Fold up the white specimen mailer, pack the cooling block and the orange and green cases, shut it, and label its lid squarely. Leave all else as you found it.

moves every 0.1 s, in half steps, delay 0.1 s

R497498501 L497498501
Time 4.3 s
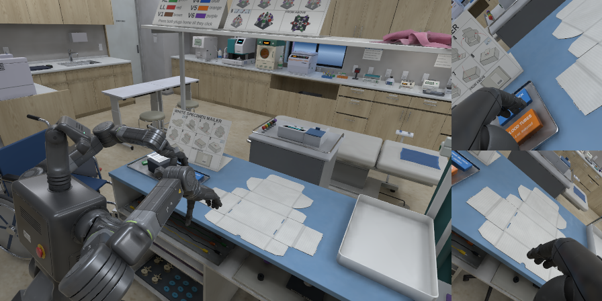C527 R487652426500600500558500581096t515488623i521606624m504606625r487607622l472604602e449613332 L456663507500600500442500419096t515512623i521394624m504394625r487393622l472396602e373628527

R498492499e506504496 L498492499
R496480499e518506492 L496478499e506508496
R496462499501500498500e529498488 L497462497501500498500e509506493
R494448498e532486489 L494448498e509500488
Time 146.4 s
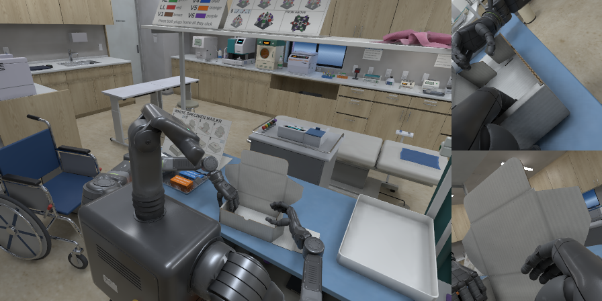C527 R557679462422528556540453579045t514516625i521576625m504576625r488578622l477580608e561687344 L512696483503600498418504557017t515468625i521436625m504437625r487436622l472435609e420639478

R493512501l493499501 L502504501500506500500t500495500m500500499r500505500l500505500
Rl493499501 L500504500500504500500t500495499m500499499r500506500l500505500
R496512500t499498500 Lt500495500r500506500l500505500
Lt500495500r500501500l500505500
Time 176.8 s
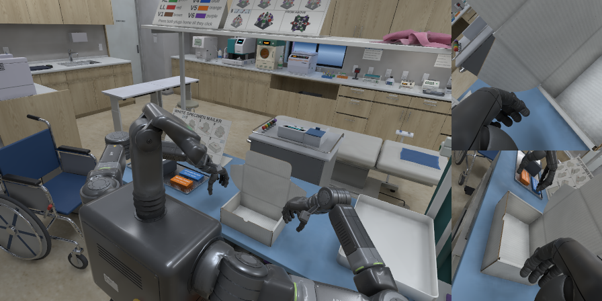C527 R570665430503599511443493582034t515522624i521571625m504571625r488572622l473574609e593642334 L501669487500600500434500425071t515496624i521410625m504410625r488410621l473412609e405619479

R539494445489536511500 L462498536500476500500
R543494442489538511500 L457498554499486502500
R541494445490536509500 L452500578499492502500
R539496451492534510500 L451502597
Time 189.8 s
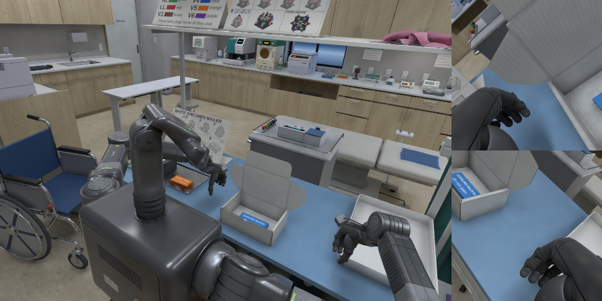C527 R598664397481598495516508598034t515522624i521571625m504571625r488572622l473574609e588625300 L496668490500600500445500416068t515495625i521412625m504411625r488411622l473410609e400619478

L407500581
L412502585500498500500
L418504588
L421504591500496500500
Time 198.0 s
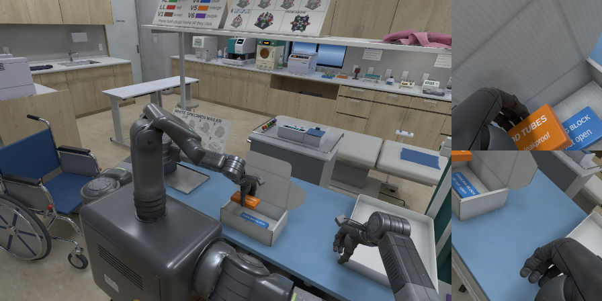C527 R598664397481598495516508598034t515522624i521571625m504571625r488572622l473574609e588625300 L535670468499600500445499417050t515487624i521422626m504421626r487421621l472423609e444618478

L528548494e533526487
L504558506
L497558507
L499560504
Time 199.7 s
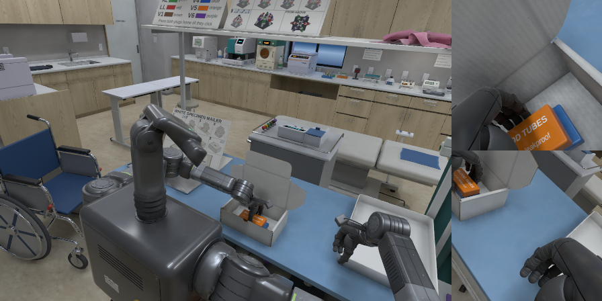C527 R598664397481598495516508598034t515522624i521571625m504571625r488572622l473574609e588625300 L542693467500600500445500417063t515493625i521415626m504415626r488415622l472414610e453632474

Lt501500500
Lt500499500
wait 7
L496498499
Le502490501
hold
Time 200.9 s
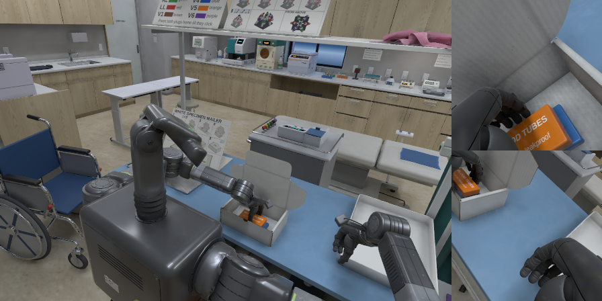C527 R598664397481598495516508598034t515522624i521571625m504571625r488572622l473574609e588625300 L542693467500600500445500417065t515493624i521413626m503413626r488413622l472410609e453631474

hold
L496498499
hold
L496482500
L496456500
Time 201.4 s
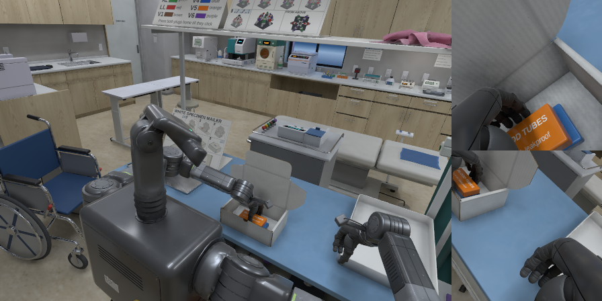C527 R598664397481598495516508598034t515522624i521571625m504571625r488572622l473574609e588625300 L541693467500600500445500417065t515493624i521413626m503413626r488413622l472410609e454630474

L496430499
L497422497
L495422496
L492424493
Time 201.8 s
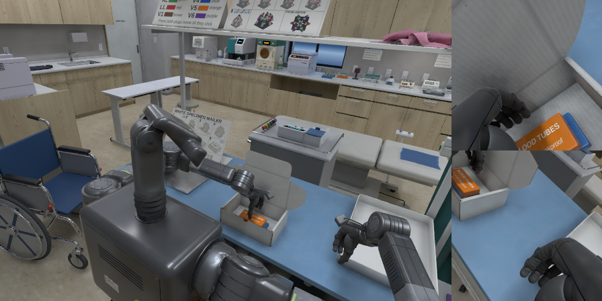C527 R598664397481598495516508598034t515522624i521571625m504571625r488572622l473574609e588625300 L541679467500600500445500417065t515493624i521413626m503413626r488413622l472410609e453624475

L471434502t500502500i500497500m500498500r500497500l500498499e479460509
L435456517e442470520
L405476538t500502500e409482528
L392488549e387494528
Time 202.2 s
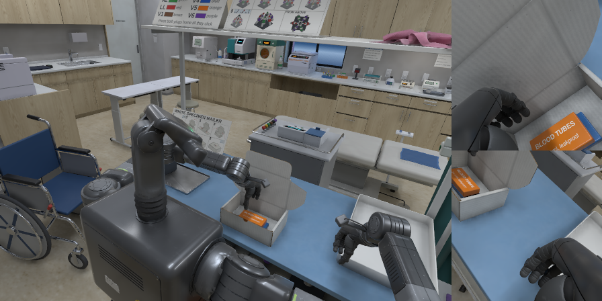C527 R598664397481598495516508598034t515522624i521571625m504571625r488572622l473574609e588625300 L534670468500600500445500417069t515495625i521411626m503411626r488410622l473412609e448619477

L392494556e389498520
L395494557e385498512
L399496559e384500505
L401496559e385500497
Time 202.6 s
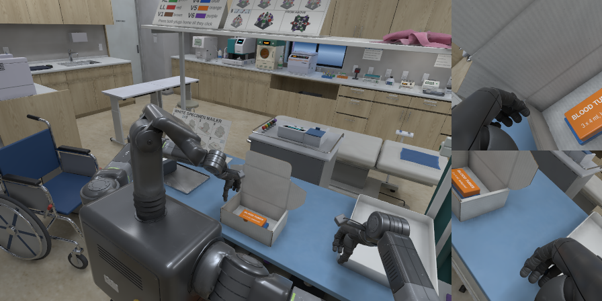C527 R598664397481598495516508598034t515522624i521571625m504571625r488572622l473574609e588625300 L511669480500600500445500417069t515495625i521410626m503411626r488410622l473412609e420618481

L399498563t500507500i500494500m501494500r500494500l500493498e386502489
L401496566t500512500i500489500m501488500r500489500l499488495e391504482
L403498569t500513499i500491500m500487499r500490500l500490496e397502476
L405498572i500494499r500492500l499493497
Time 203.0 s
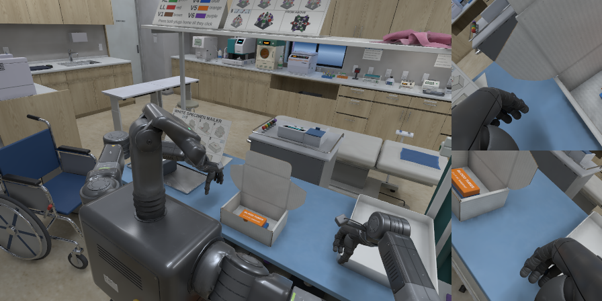C527 R598664397481598495516508598034t515522624i521571625m504571625r488572622l473574609e588625300 L495668491500600500445500417088t515505625i521401626m504402626r487402622l473405607e404618479

L406494572i500497499l499494497
L406498572m500499500
L409498576
L411498577
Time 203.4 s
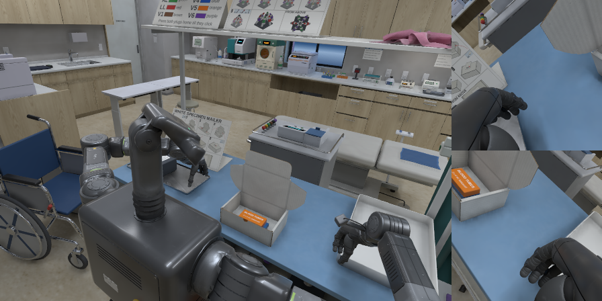C527 R598664397481598495516508598034t515522624i521571625m504571625r488572622l473574609e588625300 L477668504500600500445500417096t515510624i521397625m504397625r487396622l472399604e386619472

L413498577
L412498579
L416498581
L417498583
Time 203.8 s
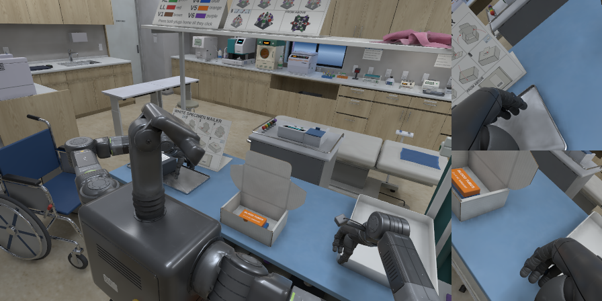C527 R598664397481598495516508598034t515522624i521571625m504571625r488572622l473574609e588625300 L460668519500600499445500417096t515510624i521397625m504397625r487396622l472399604e375620466

L419498584
L420498587500502500500e490492494
L422498587e500494500
L424498588
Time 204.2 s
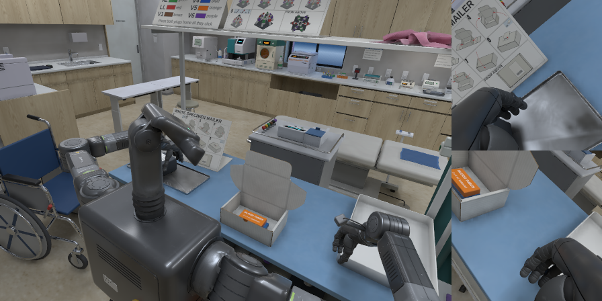C527 R598664397481598495516508598034t515522624i521571625m504571625r488572622l473574609e588625300 L444668535500600499444499417096t515510624i521397625m504397625r487396622l472399604e372620463

L426500589
L429498592502500501500
L430498595
L432498595
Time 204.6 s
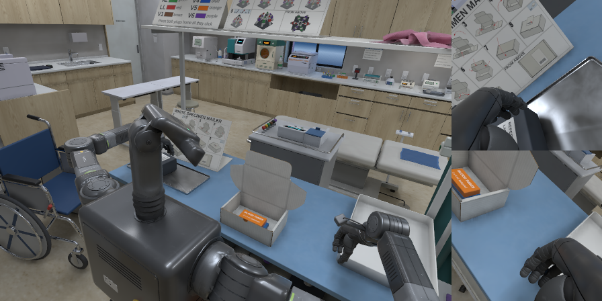C527 R598664397481598495516508598034t515522624i521571625m504571625r488572622l473574609e588625300 L430668553501600499444500417096t515510624i521397625m504397625r487396622l472399604e375620466

L446498575502502501500
L471498540
hold
hold
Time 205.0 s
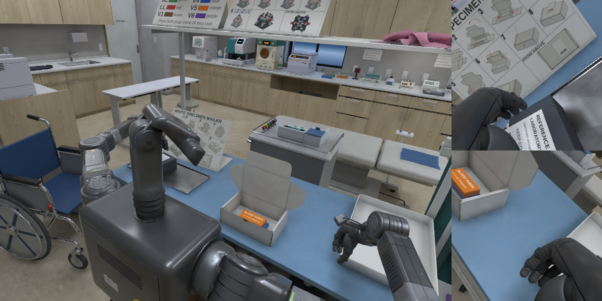C527 R598664397481598495516508598034t515522624i521571625m504571625r488572622l473574609e588625300 L421668565501600499443500418096t515510624i521397625m504397625r487396622l472399604e385621472

hold
hold
hold
L503498499
hold
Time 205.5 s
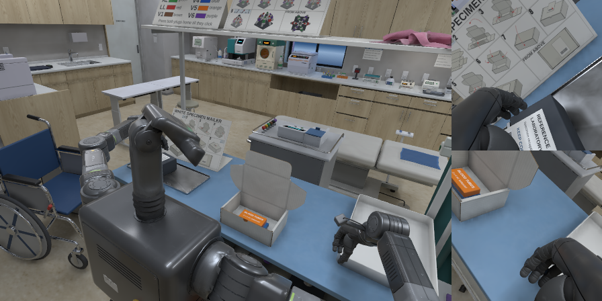C527 R598664397481598495516508598034t515522624i521571625m504571625r488572622l473574609e588625300 L421668565500600500443500418096t515510624i521397625m504397625r487396622l472399604e385621472

hold
hold
B501504500
B505515500
B509529501
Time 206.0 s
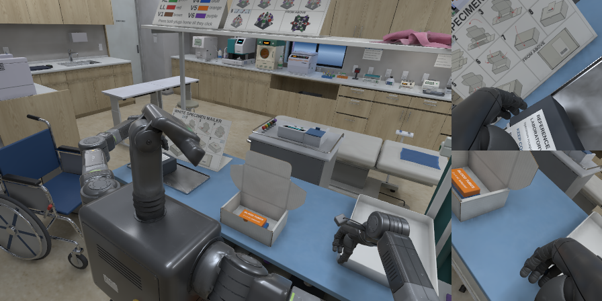C527 R597664397481598495516508598034t515522624i521571625m504571625r488572622l473574609e586625302 L421667565500600500443500418096t515510624i521397625m504397625r487396622l472399604e383621474

B513542501
B515551502
L494506509 B515552501
B514547501
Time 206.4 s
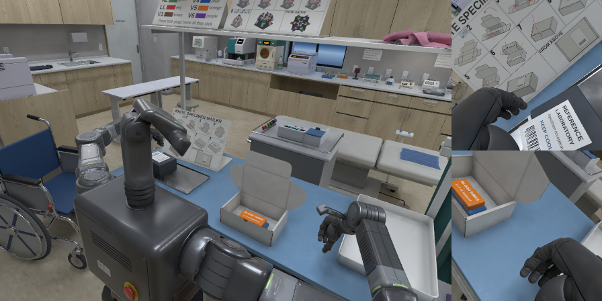C527 R585664413481598495516508598034t515522624i521571625m504571625r488572622l473574609e574625318 L407668580500600500443500417096t515510624i521397625m504397625r487396622l472399604e370621489

R506502491500500500500 B511538501
R508502490 B507524501
hold
hold
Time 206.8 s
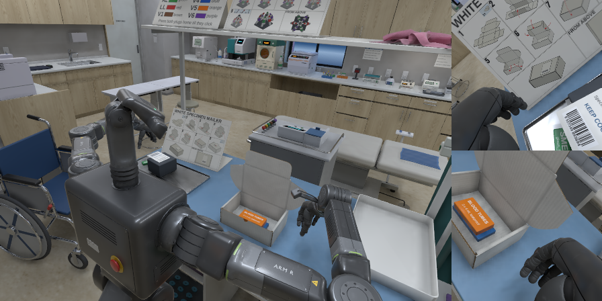C527 R575664425482598494516509598034t515522624i521571625m504571625r488572622l473574609e567625327 L398669592501600499444500417096t515510624i521397625m504397625r487396622l472399604e362621497

hold
R499498497
hold
hold
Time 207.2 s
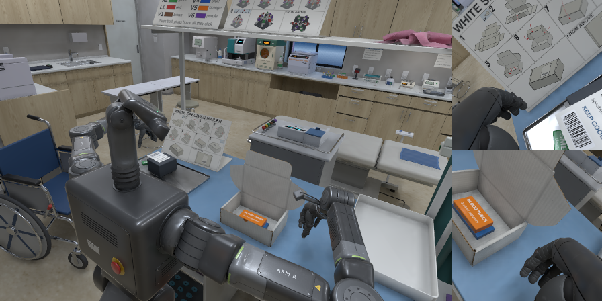C527 R577664423481598495516508598034t515522624i521571625m504571625r488572622l473574609e567625327 L399667590500600500443500418096t515510624i521397625m504397625r487396622l472399604e363621498

hold
hold
hold
L496506499499514497500i500499500m500499500r500499500l500498499
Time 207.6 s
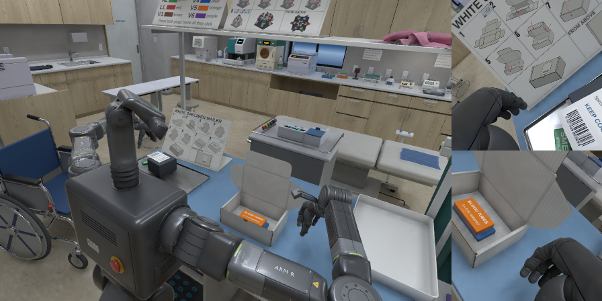C527 R576664424482598495516508598034t515522624i521571625m504571625r488572622l473574609e567625327 L398668591500600500444500417096t515510624i521397625m504397625r487396622l472399604e363621498

L491518501499528493500
L488532504497538490500
L492540503497536490500
L498552499499528493500
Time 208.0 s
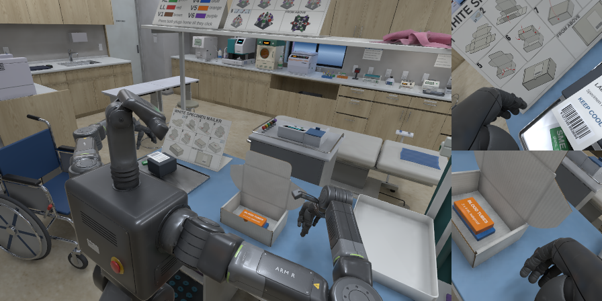C527 R576664424481598495516508598034t515522624i521571625m504571625r488572622l473574609e567625327 L397671591504600499432502427096t515510624i521396625m504396625r487395622l472397603e367624500

L501560496500518496500
L506566491
L510566491
L510566491
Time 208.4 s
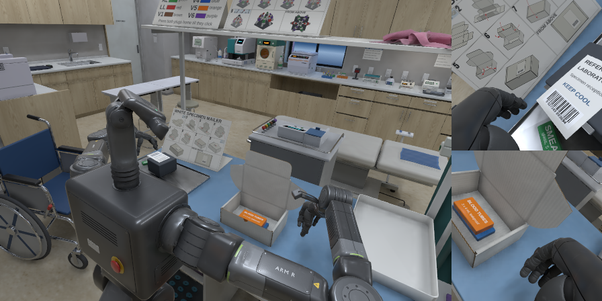C527 R576664424481598495516508598034t515522624i521571625m504571625r488572622l473574609e567625327 L398682591507600497423504437096t515510624i521396625m504396625r487395622l472397603e377629503

L507562492
L505550493
L503532497
L503514499
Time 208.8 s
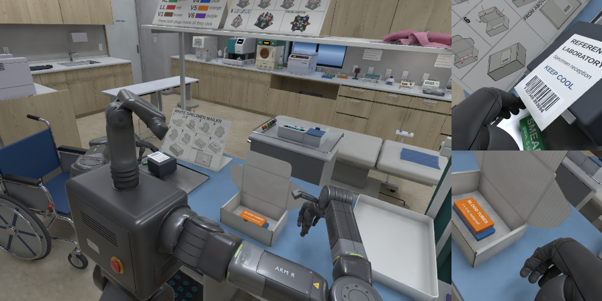C527 R576664424481598495516508598034t515522624i521571625m504571625r488572622l473574609e567625327 L399695590507600497423504437096t515510624i521396625m504396625r487395622l472397603e378635502

hold
hold
Lt500495501i500505501m500503501r500502500l500502501
Lt500489501i500510501m500509501r500508500l500506503
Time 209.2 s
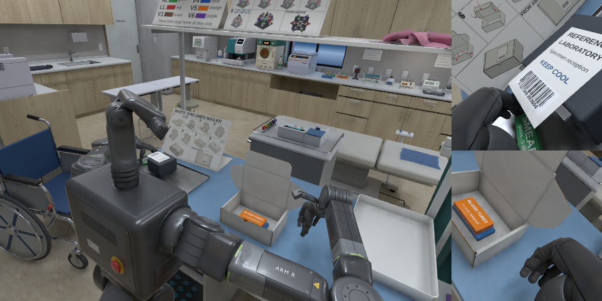C527 R576664424481598495516508598034t515522624i521571625m504571625r488572622l473574609e567625327 L399697590507600497423504437096t515510624i521396625m504396625r487395622l472397603e380636503

Lt500487500i500513500m500512500r500511500l500508504
Lt500491500m500511500r500511500
Lt500497501i500499500m500499500r500504500
Lt500486502i500503501m501500500
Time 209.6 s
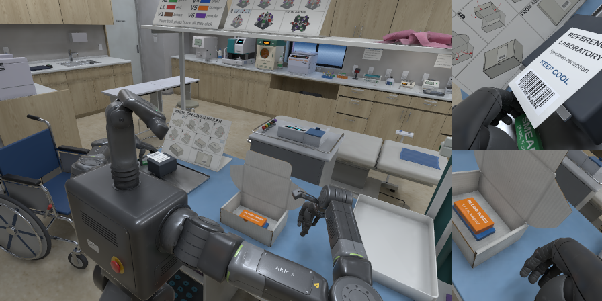C527 R576664424481598495516508598034t515522624i521571625m504571625r488572622l473574609e567625327 L400697590507600497423504437081t515502624i521407625m504405626r487408622l472405607e380636503

Lt501475501i500509502m500503500
Lt501474500i499513502m500507500
Li499515501m500509500r500501500l500501500
Li499516501m500510500
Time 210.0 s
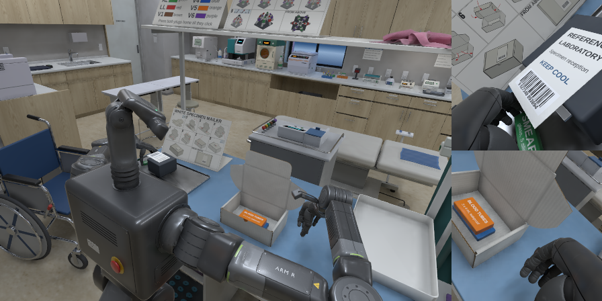C527 R576664424481598495516508598034t515522624i521571625m504571625r488572622l473574609e567625327 L399697590507600497423504437080t515498625i521404626m504402625r487407622l473406607e380636503

hold
Lm500509500
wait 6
L498492499
L496468500
L490440504t500477499i500515501
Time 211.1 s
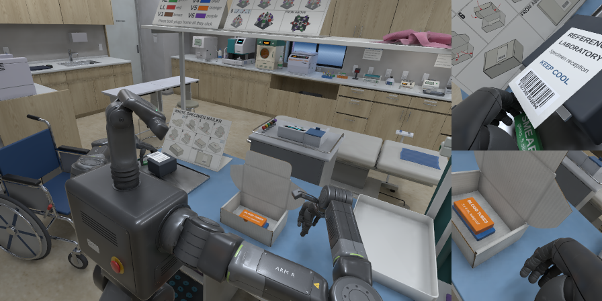C527 R576664424481598495516508598034t515522624i521571625m504571625r488572622l473574609e567625327 L399697590507600497423504437079t515498625i521405626m504402625r487408622l473407607e380636503

L483424506
L478420506
L480420501
L488418493
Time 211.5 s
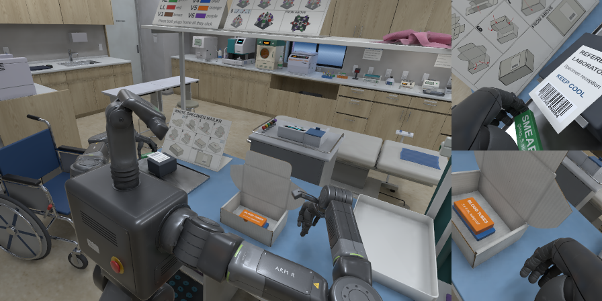C527 R576664424481598495516508598034t515522624i521571625m504571625r488572622l473574609e567625327 L397684591507600497423504437079t515498625i521405626m504402625r487408622l473407607e378630503

L490418487e451462487
L489424485e457464489
L492450488
hold
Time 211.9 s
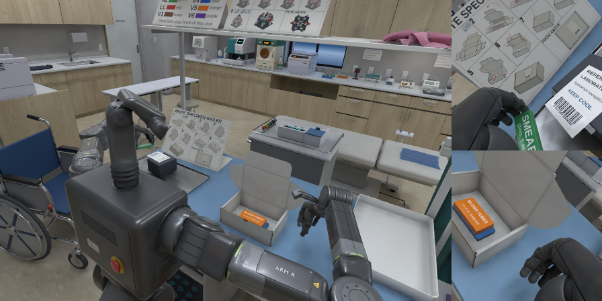C527 R576664424481598495516508598034t515522624i521571625m504571625r488572622l473574609e567625327 L394668589507600497423504437079t515498625i521405626m504402625r487408622l473407607e369622501

L501494498
hold
hold
L528498473500508500500
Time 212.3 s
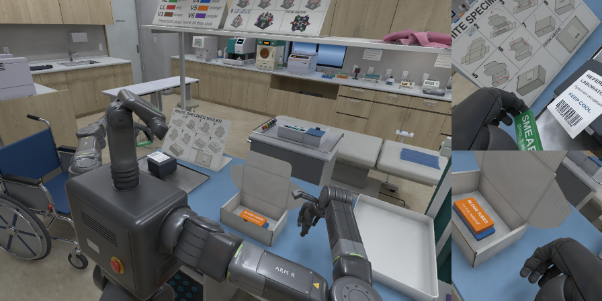C527 R576664424481598495516508598034t515522624i521571625m504571625r488572622l473574609e567625327 L394667589507600497423504437079t515498625i521405626m504402625r487408622l473407607e369622500

L556496447500514500500
L575498425500520500500
L579496420500522500500
L586498414500524500500e461496478
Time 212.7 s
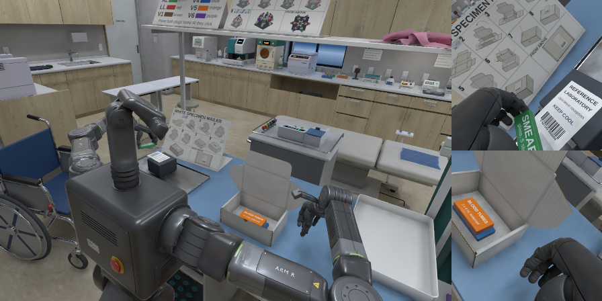C527 R576664424481598495516508598034t515522624i521571625m504571625r488572622l473574609e567625327 L402667581506600497418503443079t515498625i521405626m504402625r487408622l473407607e360623496

L589498413498524499500e473496483
L588498415499524497500e481496488
L588498415499524497500e491502494
L588498415500522500500e498500499
